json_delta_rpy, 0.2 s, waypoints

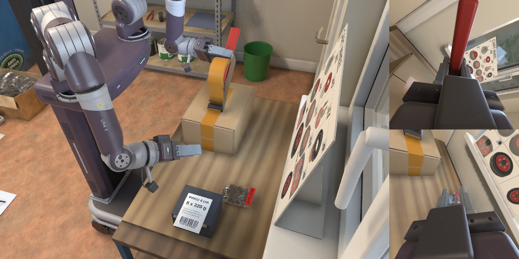R 477 -253 221, 60 68 -42, 72 -22 66, 28. L 462 154 287, 100 -8 -4, -2 -57 82, 27. Base. Camera 743 -815 896, -30 66 -69, 93 36 -6

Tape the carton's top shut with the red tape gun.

{"right": {"position": {"x": -5.8, "y": -37.2, "z": 0.6}, "rotation": {"roll": -6.1, "pitch": -8.8, "yaw": -4.0}}, "left": {"position": {"x": 1.1, "y": 55.0, "z": -13.8}, "rotation": {"roll": -3.6, "pitch": 0.5, "yaw": 0.5}, "grip": 0.18}}
